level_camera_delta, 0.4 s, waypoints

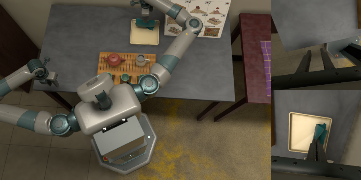R 42 1365 969, 1 100 1, 6 -1 100, 4. L -538 1342 492, 0 100 0, 99 0 -14, 36. Base. Camera 2264, -2 95 32, 100 2 0

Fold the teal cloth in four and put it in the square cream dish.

R500550450499500501496 L500500500501500500500 B500501500
